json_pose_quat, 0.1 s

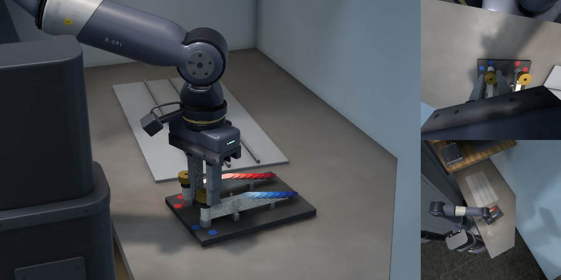R -47 -253 855, 0 0 -100, 90 44 0, 25. Base. Camera -954 25 1402, 86 -27 -43, -31 -95 -1
{"arm": {"position": [-0.047, -0.253, 0.855], "rotation": [0.001, -0.528, -0.849, 0.001], "gripper": 0.025}, "base": [0.000, 0.000, 0.000]}

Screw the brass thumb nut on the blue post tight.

{"arm": {"position": [-0.047, -0.254, 0.855], "rotation": [0.001, -0.531, -0.848, 0.001], "gripper": 0.020}}
